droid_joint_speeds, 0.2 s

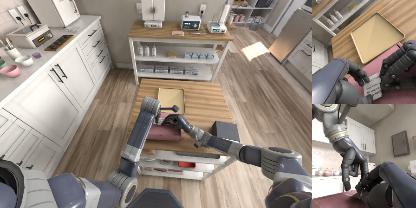R joints 41 49 -123 52 36 62 57, 496 -23 895, 10 93 -34, 64 20 74, 0, tips 15 46 123, 23 52 125, 5 50 125, -10 43 56, -22 42 51. L joints -41 25 21 88 -17 -83 19, 508 25 905, -12 -4 -99, -99 -1 13, 24, tips 15 -27 124, 23 -67 126, 6 -66 125, -10 -40 66, -21 -39 60. Torso joints 655. Base. Head 4 50. Camera 111 4 1511, 64 5 -77, 7 -100 0

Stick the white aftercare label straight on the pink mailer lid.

[-0.05, 0.00, 0.01, -0.06, -0.01, 0.05, 0.05, 1.00, 0.000, 0.000, 0.000, 0.000, 0.000, 0.000, 0.000, 0.000, 0.000, 0.000, 0.000, 0.000, 0.000, 0.000, 0.000, -0.02, -0.09, -0.01, -0.15, 0.01, 0.22, 0.10, 0.75, 0.000, 0.000, 0.000, 0.000, 0.000, 0.000, 0.000, 0.000, 0.000, 0.000, 0.000, 0.000, 0.000, 0.000, 0.000, 0.000, 0.000, 0.000, 0.00, 0.00, 0.00]
